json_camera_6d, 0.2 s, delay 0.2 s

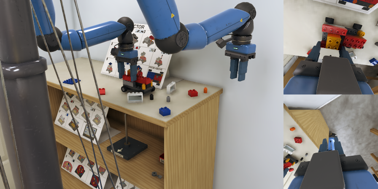R 353 -67 1046, 3 93 36, 56 29 -78, 24. L -63 -79 1272, 3 93 36, 76 21 -62, 62. Base. Camera 458, -3 -93 -36
{"right": {"position": [0.353, -0.067, 1.046], "rotation": [0.831, -0.222, 0.511, 0.556, 0.287, -0.780], "gripper": 0.024}, "left": {"position": [-0.063, -0.079, 1.272], "rotation": [0.654, -0.289, 0.699, 0.756, 0.215, -0.618], "gripper": 0.062}, "base": [0.000, 0.000, 0.000]}

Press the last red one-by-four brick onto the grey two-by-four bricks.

{"right": {"position": [0.353, -0.067, 1.046], "rotation": [0.831, -0.222, 0.511, 0.556, 0.287, -0.780], "gripper": 0.024}, "left": {"position": [-0.063, -0.075, 1.273], "rotation": [0.653, -0.290, 0.700, 0.757, 0.214, -0.618], "gripper": 0.052}, "base": [0.000, 0.000, 0.000]}
